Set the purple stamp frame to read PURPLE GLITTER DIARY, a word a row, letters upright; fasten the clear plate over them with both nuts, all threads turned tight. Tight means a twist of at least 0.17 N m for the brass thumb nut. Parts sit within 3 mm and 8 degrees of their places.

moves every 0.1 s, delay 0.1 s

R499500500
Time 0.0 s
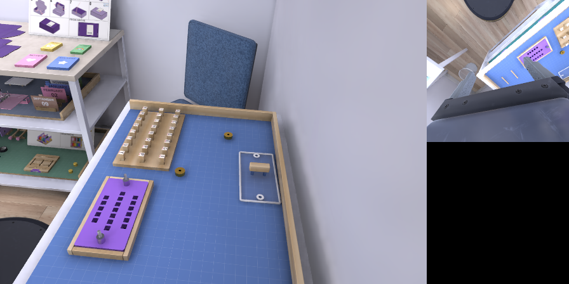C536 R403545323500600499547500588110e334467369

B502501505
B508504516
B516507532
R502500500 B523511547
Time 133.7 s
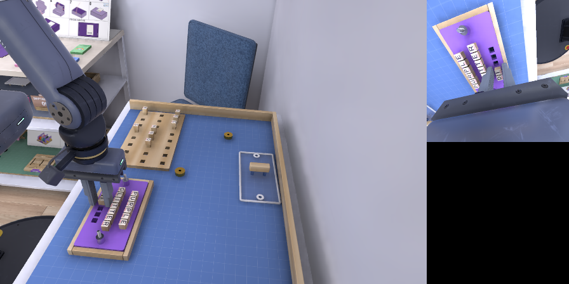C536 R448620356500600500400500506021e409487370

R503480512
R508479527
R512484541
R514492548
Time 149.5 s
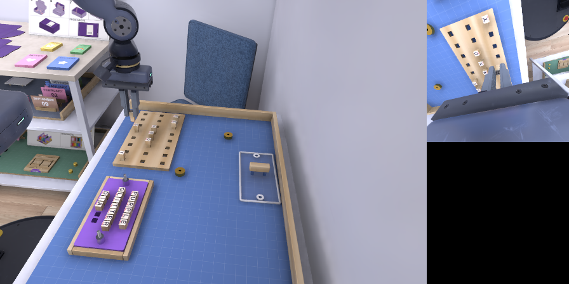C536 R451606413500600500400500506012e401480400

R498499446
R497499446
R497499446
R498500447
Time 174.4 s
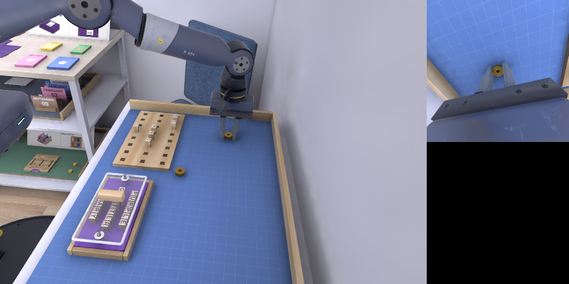C536 R515625426500600500400500506022e439534409

R500498500
R500491500
R499481499
R497468498500496500500
R494460494500490500500
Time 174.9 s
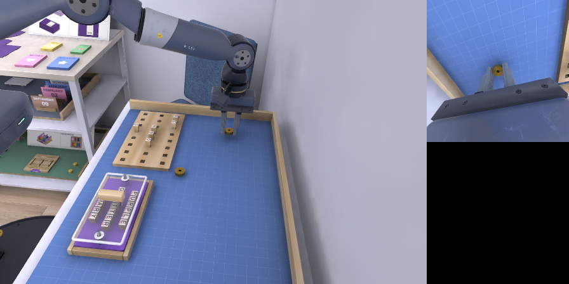C536 R515618426500600500400500504022e437530408

R483466483500484500500
R470478472500479500500
R464490466500477500500
R462496464500477500500
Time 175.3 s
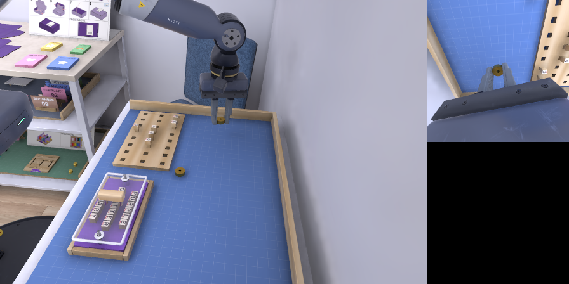C536 R505608416501600500403501475022e430510403

R461499464500477501500
R462499464500476501500
R462499463500476500500
R462499464500476500500
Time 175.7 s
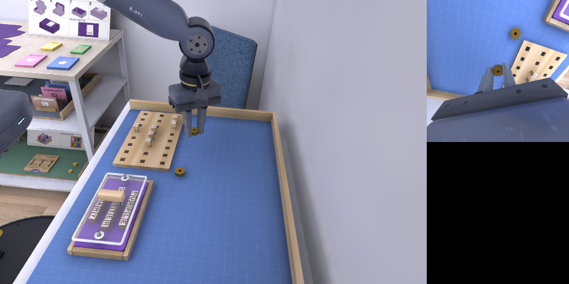C536 R488608400500600500418500443022e421497395

R462499464500477500500
R462499464500477500500
R462499464500476500500
R462500465500477501500
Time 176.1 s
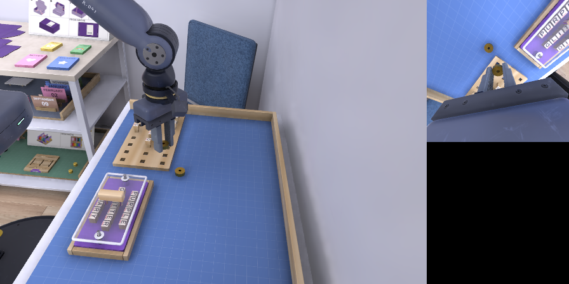C536 R472608385501600500443501418022e413488387

R464501466500482501500
R467503469499488500500
R476507477499494500500
R486509487500498500500
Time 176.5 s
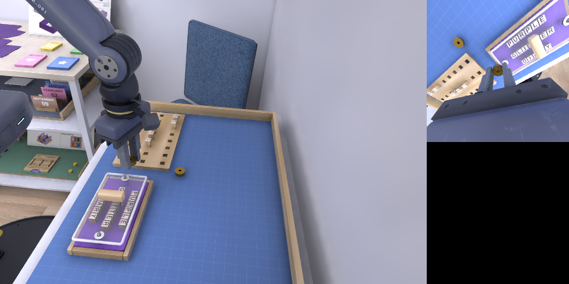C536 R458610372500600500460500408022e407484380

R494506494
hold
hold
hold
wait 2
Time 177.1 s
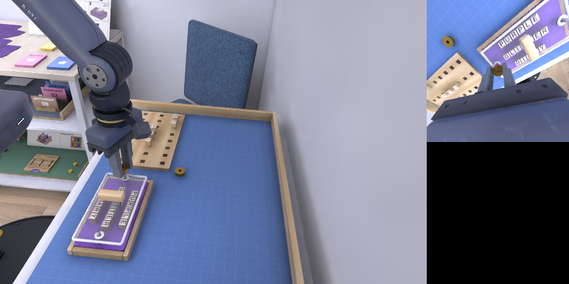C536 R457611371500600500460500408022e407484379

hold
R500501500
R501503501
R501504501
R500503500
R499503500
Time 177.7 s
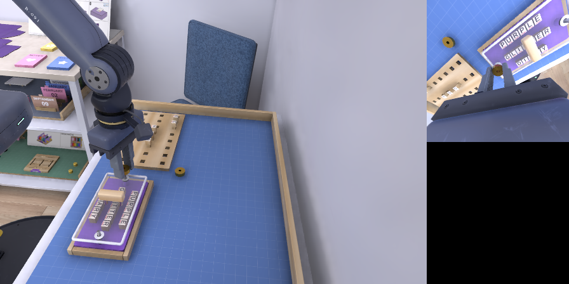C536 R457613371500600500460500408022e409485379

R498504500
R499505500
R500505500
hold
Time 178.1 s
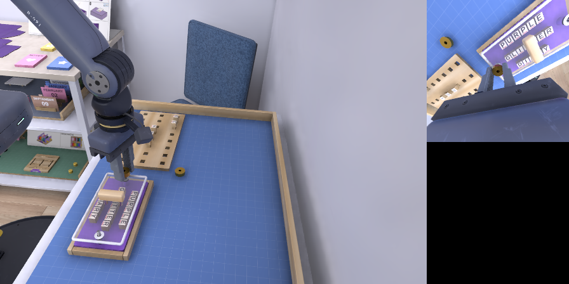C536 R457615371500600500460500408022e410486379

R499501500
hold
hold
R499501500500523500500
R499501500500547500500
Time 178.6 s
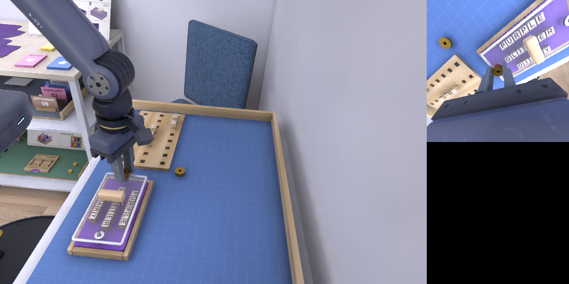C536 R457615371500600500457500410022e410486379

R499500500499557500500
R499500500499558500500
R499500500500558500500
R499501500500558500500
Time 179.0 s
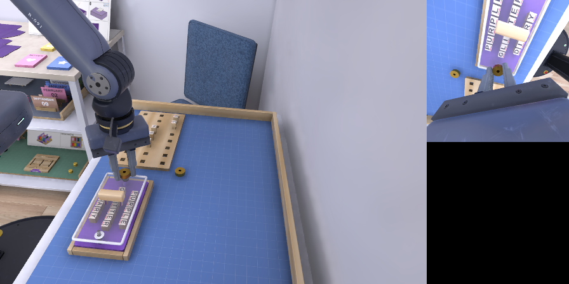C536 R457615371500600500404500471022e410486379

R499501500500558500500
R499501500500557500500
R499501500500558500500
R499501500500557500500
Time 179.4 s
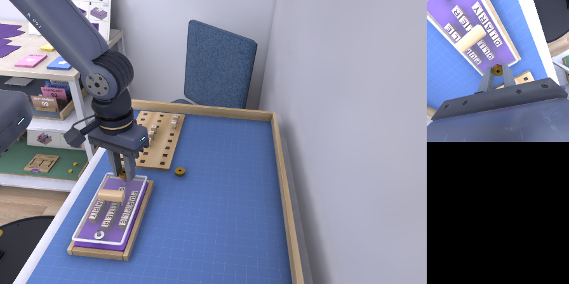C536 R457615371500600500416500555022e410486379

R499501500500557500500
R499501500500558500500
R499501500500557500500
R500501500500556500500
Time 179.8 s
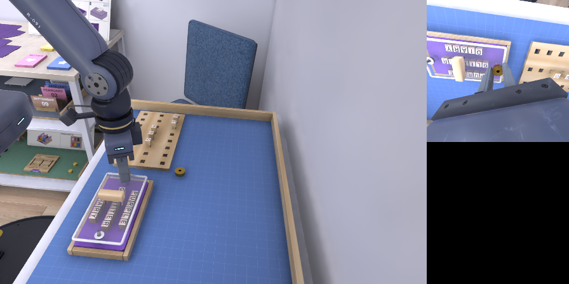C536 R457615371501600500487500599022e410486379

R500501500500557501500
R500501500500558500500
R500501500500558500500
R500501500500557500500
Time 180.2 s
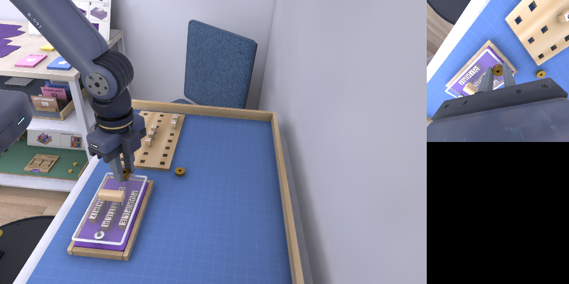C536 R457615371501600500566500575022e410486379

R500501500500557500500
R500501500500558500500
R500501500500558500500
R500501500500557500500
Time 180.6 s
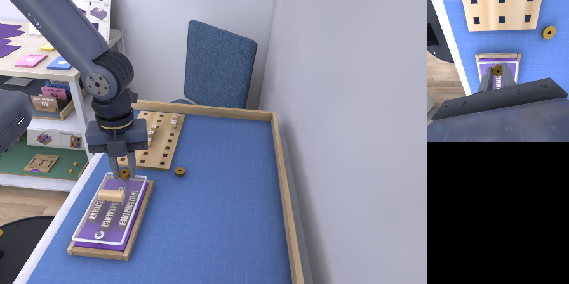C536 R457615371501600500600499498022e410486379

R500501500500557500500
R500501499500558500500
R500501499500558500500
R500501499500553500500
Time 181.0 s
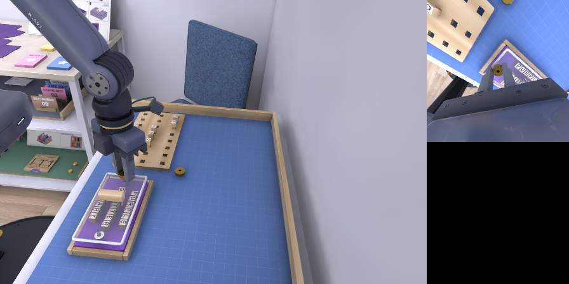C536 R457615371501600500564499423022e410486379

R499501500500533500500
hold
R499501500500502500500
hold
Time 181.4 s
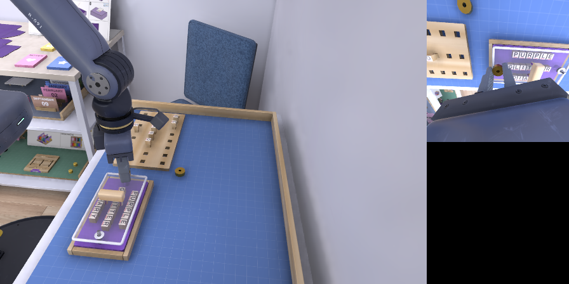C536 R457615371501600500528499404022e410486379

hold
R499501500500500501510
R499501500500500501508
R500500500500499500500
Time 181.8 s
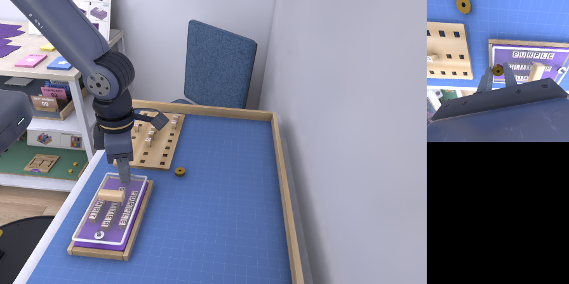C536 R457616371500600500528500404030e410487379

hold
R499499500500496500500
R499500499500476500500
R499500499500455500500
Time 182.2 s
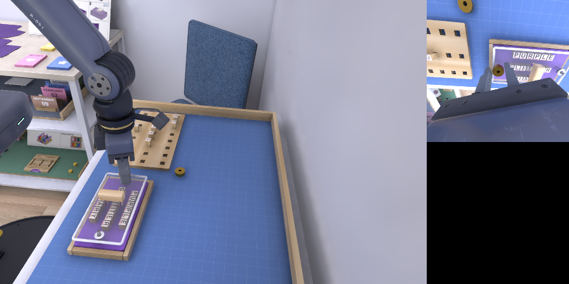C536 R457615371500600499542500409030e410487379

R499500500500444500500
R499499500501443500500
R499499500501443500500
R499499499500442500500
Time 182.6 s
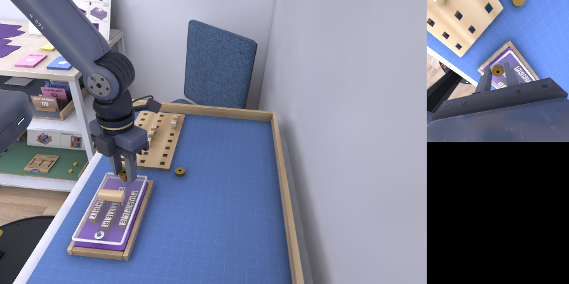C536 R457615371500600500596500471030e410487379

R499500500500442500500
R500500500500443500500
R500499500500443500500
R499499500501443500500
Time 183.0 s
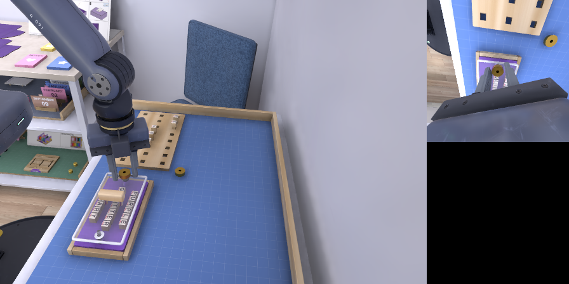C536 R457615371500600499584500554030e410487379

R499500499501443500500
R499500499500442500500
R499499500500443500500
R499499500500443500500
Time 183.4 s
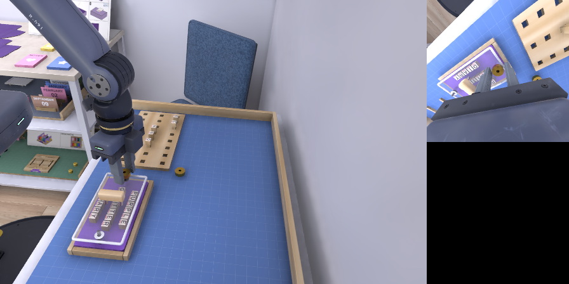C536 R457615371500600500514500599030e410487379

R500500500500443500500
R500500500500443500500
R499499500500443500500
R499499499500443500500
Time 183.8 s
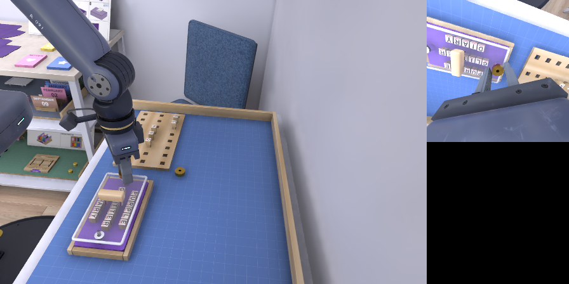C536 R457615371500600500434500575030e410487379

R499499499500442500500
R499500500500442500500
R499500500500443500500
R499500500500443500500
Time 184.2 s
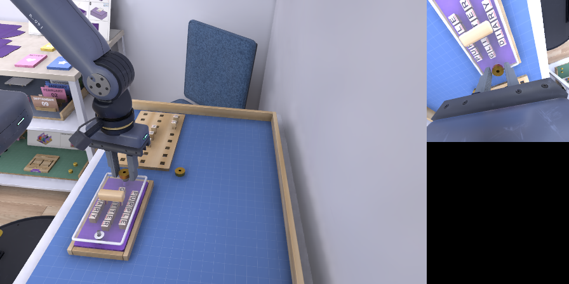C536 R457616371500600499400500499030e410487379

R500499500500443500500
R500499500501443500500
R499499499501442500500
R499500499500447500470
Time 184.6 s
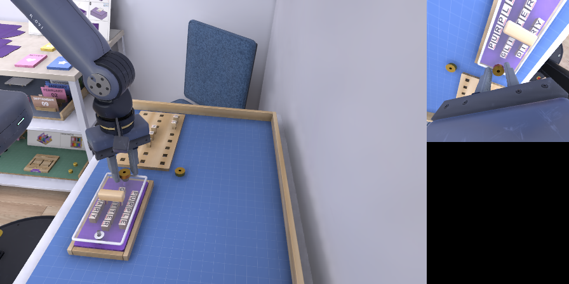C536 R457615371500600500435500424030e410487379

R499500500500467500500
R499499500500488500500
R499499500
R499499500500504500500
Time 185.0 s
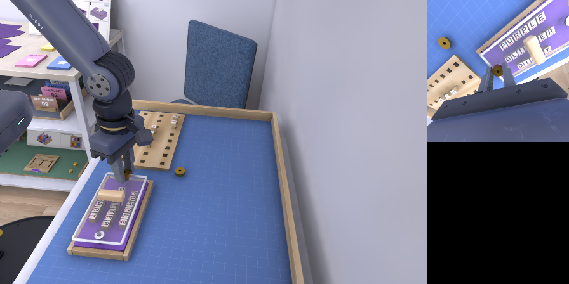C536 R457616371500600500461500408022e410487379

R499499500500524500500
R499499500500545500500
R499500500500555500500
R499500500500557500500
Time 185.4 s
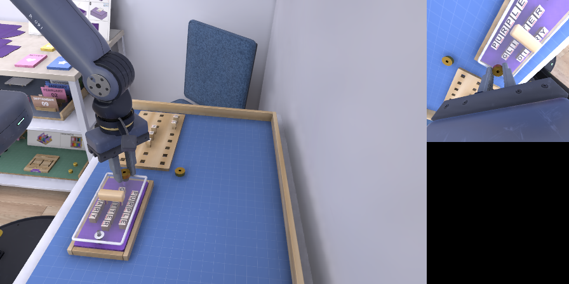C536 R457616371500600500418500443022e410487379

R499500500500557500500
R499500500500557500500
R500500500500558500500
R500500500500558500500
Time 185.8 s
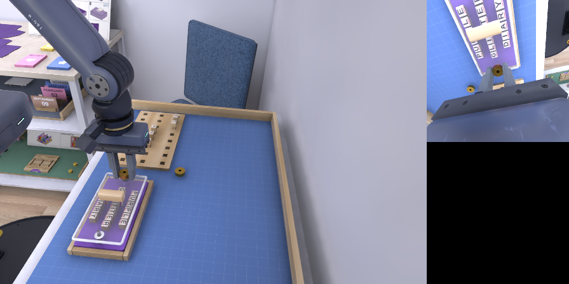C536 R457616371500600500403500525022e410487379

R500500500499558500500
R499500500499557500500
R500500500500557500500
R500500500500557500500
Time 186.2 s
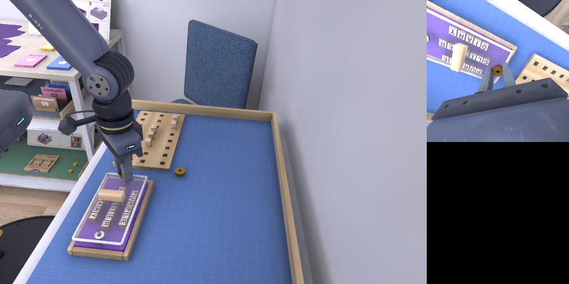C536 R457616371500600500456500590022e410487379

R500500500500558500500
R499500500500557500500
R499500500500557500500
R499500500500557500500
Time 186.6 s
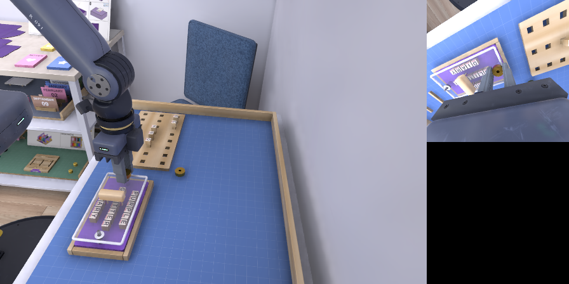C536 R457616371500600500539500592022e410487379

R499500499500558500500
R499500499500557500500
R499500499500557500500
R499500499500557500500
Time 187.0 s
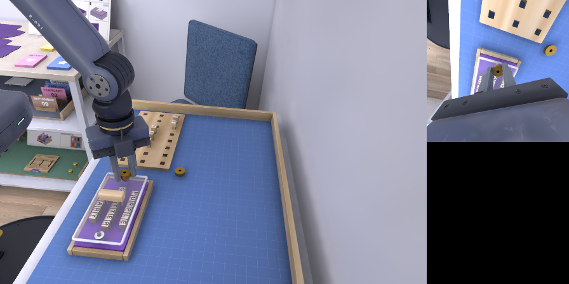C536 R457616371500600500595500531022e410487379

R499500499500558500500
R499500500500558500500
R499500500500557500500
R499500500500557500500
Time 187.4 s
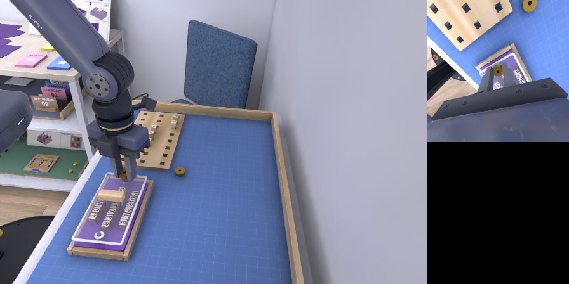C536 R457616371501600500585499448022e410487379

R499500500500558500500
R499500500500553501500
R499500500500534501500
hold
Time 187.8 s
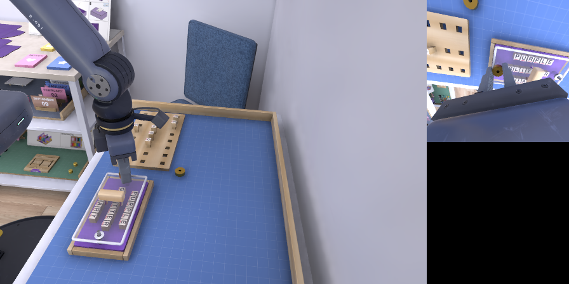C536 R457616371500600500530500405022e410487379

R499500500500502500500
hold
hold
R499500500500500500510
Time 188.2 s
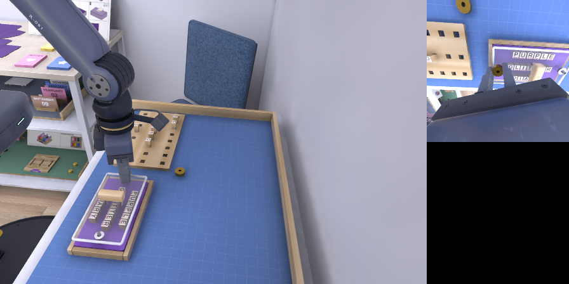C536 R457616371500600500528500404022e410487379

R499500500500500500508
hold
hold
R499499499500496500500
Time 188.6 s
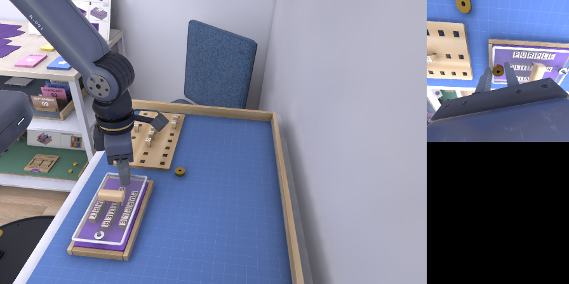C536 R457616371500600500528500404030e411487379

R499499499500476500500
R500499500500455500500
R500499500500445500500
R499500500500442500500
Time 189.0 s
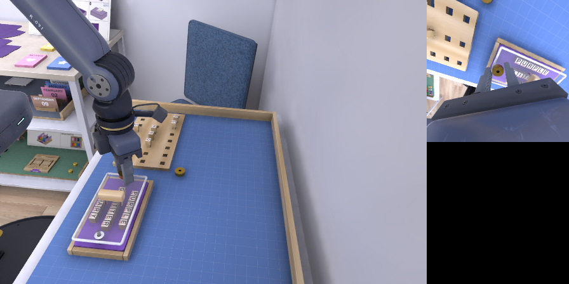C536 R457616371500600499575499434030e411487379

R499500500500443500500
R499499500501443500500
R499499500501442500500
R499500499500443500500
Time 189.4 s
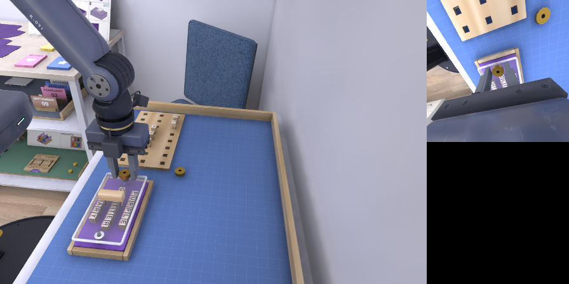C536 R457616371500600500599500514030e410487379

R500500499500443500500
R500499500500443500500
R499499500500443500500
R499500500500442500500
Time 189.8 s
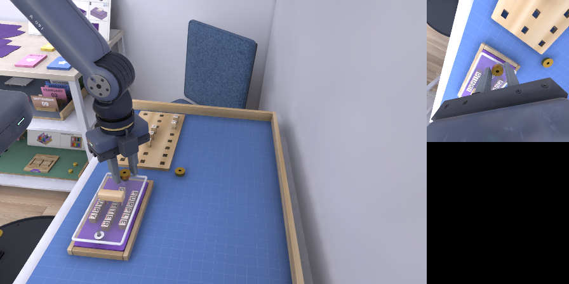C536 R457616371500600500554500584030e410487379

R499500500500442500500
R499499500500442500500
R499499500500443500500
R500499499500443500500
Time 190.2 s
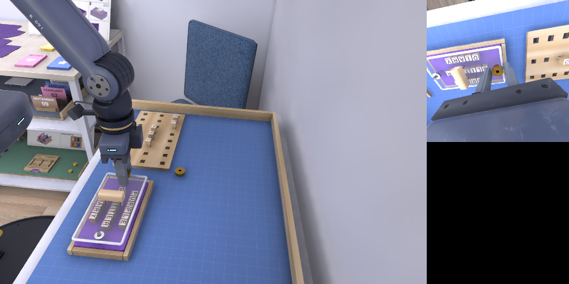C536 R457616371500600499471501596030e410487379

R500500499500443500500
R499500500500443500500
R499499500500443500500
R499499500500442500500
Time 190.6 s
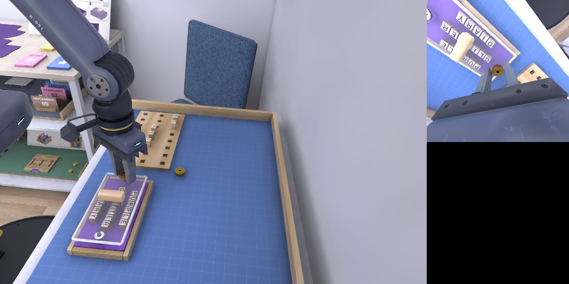C536 R457616371500600500409501541030e410487379

R499499500500443500500
R499500500500443500500
R500500500500443500500
R500500499500443500500
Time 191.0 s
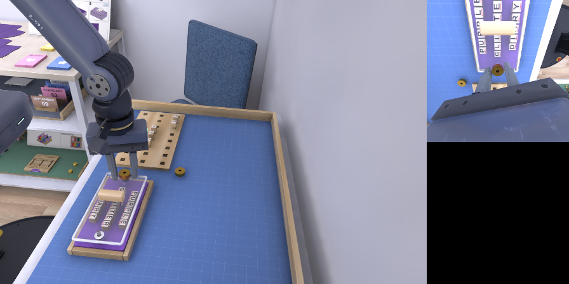C536 R457616371500600500410500457030e411487379

R499499499500443500500
R499499500500447500470
R499499500500467500500
R499500500500488500500
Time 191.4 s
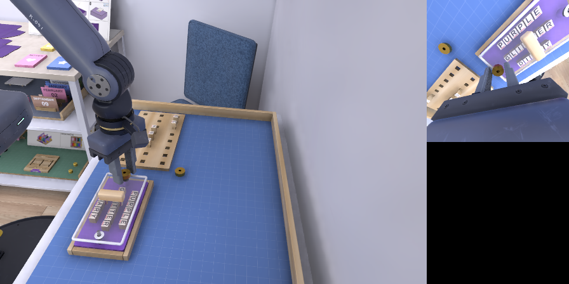C536 R457616371500600499459500409023e410487379

hold
R499500500500504500500
R499500500500525500500
R499500500500546500500
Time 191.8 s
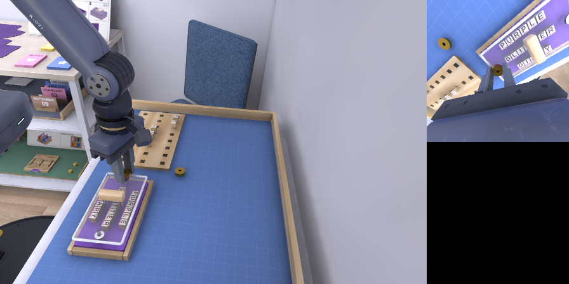C536 R457616371500600499447500415022e410487379

R499500499500555500500
R499500499500557500500
R499500499500557500500
R499500500500558500500
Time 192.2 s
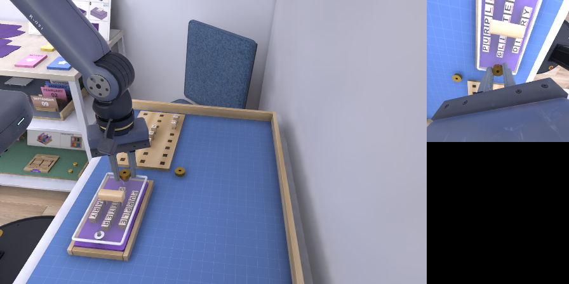C536 R457616371500600500402500482022e411487379

R499500500500558500500
R499500500500557500500
R499500500500557500500
R499500500500557500500
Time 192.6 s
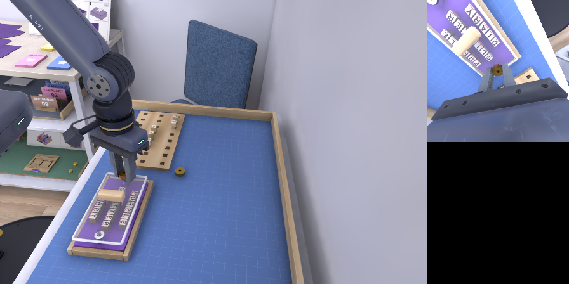C536 R457616371500600500422500563022e411487379

R499500500500557500500
R499500500500557500500
R499500500500558500500
R499500500500558500500
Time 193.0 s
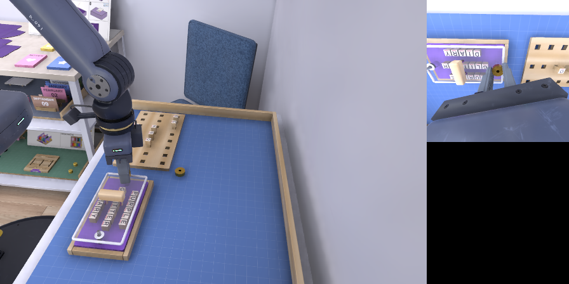C536 R457616371501600500497500600022e411487379

R499500500500557500500
R499500500500557500500
R499500500500557500500
R499500500500558500500
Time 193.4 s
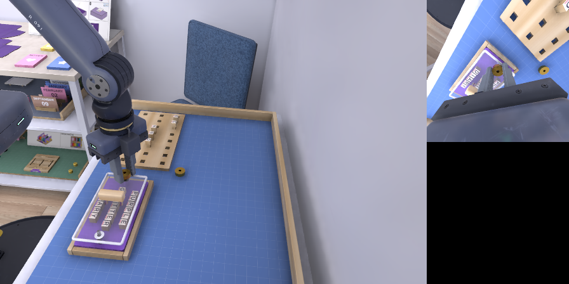C536 R457616371501600500574499568022e410487379

R499500500500558501500
R499500500500557501500
R499500500500557500500
R499500500500558500500
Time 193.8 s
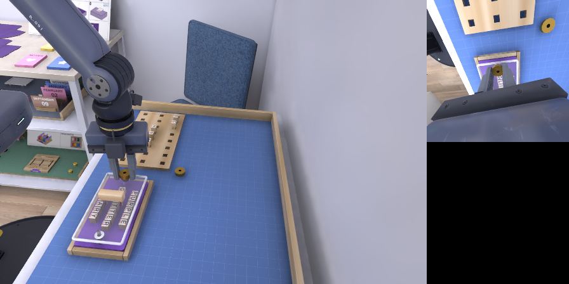C536 R457616371501600500599499488022e411487379

R499500500500558500500
R499500500500557500500
R499500500500558500500
R499500500500554500500
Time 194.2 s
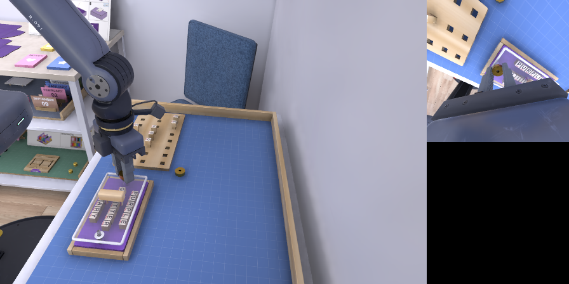C536 R457616371501600500556499417022e411487379

R500500500500534500500
hold
hold
hold
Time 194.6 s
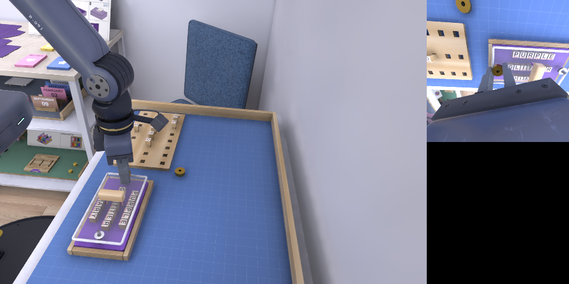C536 R457616371501600500528500404022e411487379

R499500500500500500510
R499500500500500500508
hold
hold
R500499500500487500500
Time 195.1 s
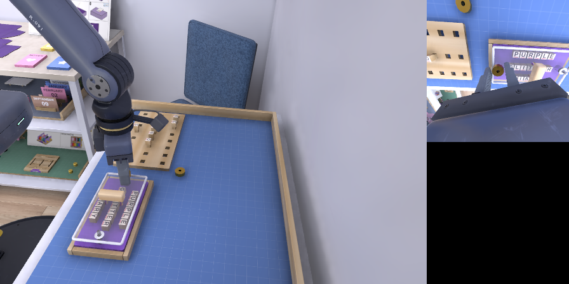C536 R457616371501600500528500404030e411487379

R500499500500464500500
R499500499500449500500
R499500499500444500500
R499499500500443500500
